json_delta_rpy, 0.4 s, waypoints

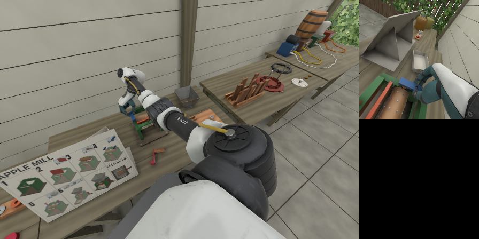R 588 -253 926, -18 7 -98, 40 92 -1, 13, tips 15 31 125, 24 58 126, 6 59 125, -10 43 56, -22 41 51. Base. Head -50 51. Camera 47 -62 1495, 39 -48 -79, -77 -64 1

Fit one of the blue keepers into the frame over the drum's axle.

{"arm": {"position": {"x": 0.0, "y": 0.0, "z": -10.0}, "grip": 0.00, "thumb": {"thumb_x": 4.2, "thumb_y": 25.1, "thumb_z": -9.1}, "index": {"index_x": -3.2, "index_y": -14.5, "index_z": -5.8}, "middle": {"middle_x": -0.5, "middle_y": -9.2, "middle_z": -4.4}, "ring": {"ring_x": -0.3, "ring_y": -0.5, "ring_z": -0.2}, "little": {"little_x": 1.1, "little_y": -1.7, "little_z": 1.4}}, "base": {"forward": 0.4, "left": 0.3, "turn_left": 0.0}, "head": {"pan": 0.1, "tilt": 0.0}}
